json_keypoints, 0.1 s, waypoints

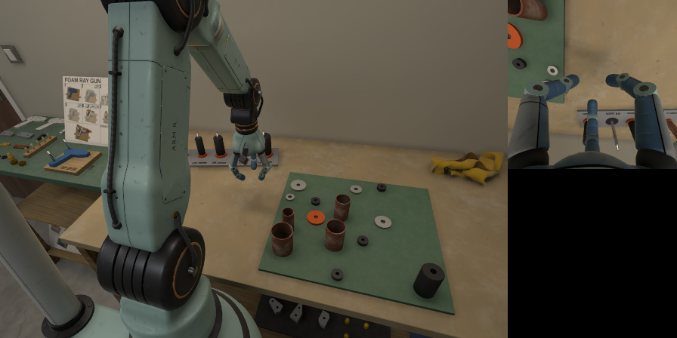R 408 -4 130, 1 0 -100, 33 94 0, 47, tips 0 -31 146, 27 16 147, -27 16 147. Base. Camera -204 -253 664, 73 29 -62, 30 -95 -9
{"arm": {"points": [407.0, -3.9, 250.1, 396.9, -35.4, 130.0, 418.9, 27.6, 130.2], "thumb": [0.0, -31.2, 146.5], "index": [27.2, 16.0, 146.8], "middle": [-27.1, 15.7, 146.7]}, "base": [0.0, 0.0, 0.000]}

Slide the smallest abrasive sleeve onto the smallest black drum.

{"arm": {"points": [375.4, -47.0, 246.1, 365.5, -79.5, 126.2, 386.1, -15.7, 126.0], "thumb": [0.0, -32.1, 145.7], "index": [26.9, 16.1, 145.9], "middle": [-28.3, 16.7, 146.9]}, "base": [-0.1, -0.2, 0.000]}
